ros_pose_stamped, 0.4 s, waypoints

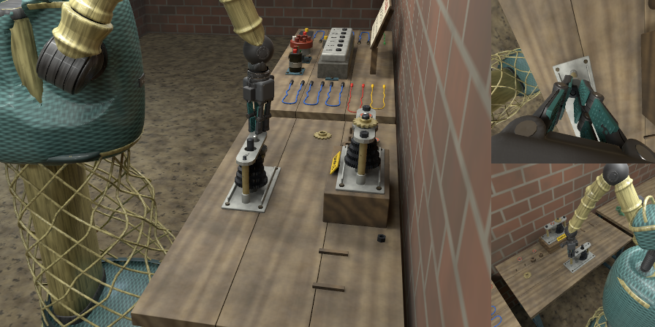R 563 -74 162, -1 1 -100, 75 -66 -1, 15. Base. Camera 662 -1577 784, -8 89 -44, 100 8 -3
pose: {position: {x: 0.5627, y: -0.0740, z: 0.1622}, orientation: {x: -0.910, y: -0.414, z: 0.003, w: 0.005}}
gripper: {position: 0.0150}
base: {forward: 0.0000, left: 0.0000, turn_left: 0.000}

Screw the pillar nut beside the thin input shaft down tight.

pose: {position: {x: 0.5629, y: -0.0745, z: 0.1620}, orientation: {x: -0.910, y: -0.414, z: 0.003, w: 0.005}}
gripper: {position: 0.0264}
base: {forward: -0.0001, left: 0.0000, turn_left: 0.000}
